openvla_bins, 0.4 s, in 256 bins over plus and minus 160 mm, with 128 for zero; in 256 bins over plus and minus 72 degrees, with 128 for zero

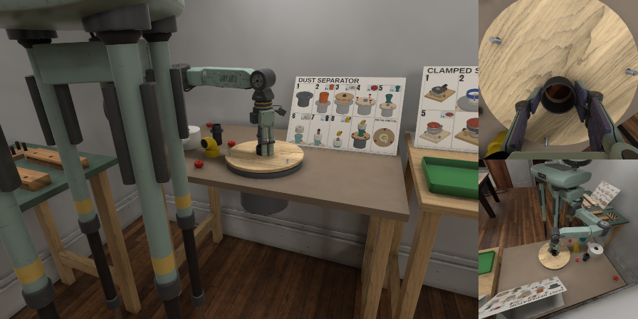R 91 -44 1057, 5 92 39, 31 36 -88, 57. Base. Camera 437, -5 -92 -40

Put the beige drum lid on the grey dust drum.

128 130 129 128 128 128 100 128 128 128
